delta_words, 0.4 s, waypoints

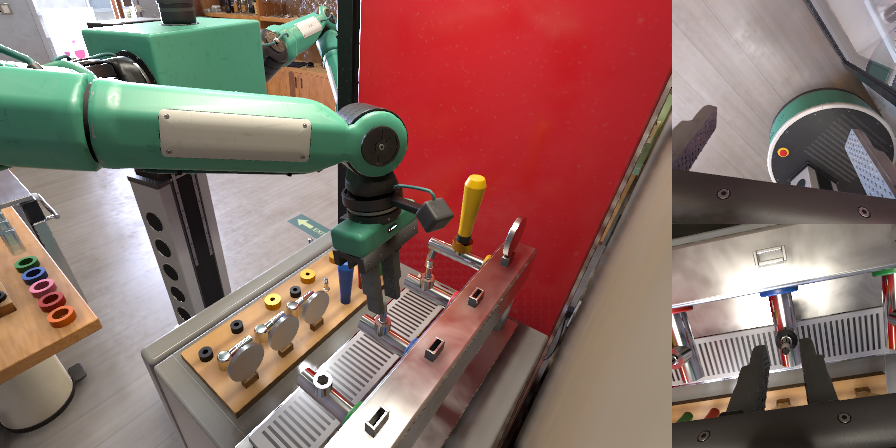R 61 347 357, 14 98 -13, -67 0 -74, 26. L 54 599 1248, 0 100 -1, 2 -1 -100, 110. Base. Camera 1431, 0 55 84, 100 1 0

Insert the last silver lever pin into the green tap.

R left 20 up 14 away 59 L right 0 tipaway 0 B500500500
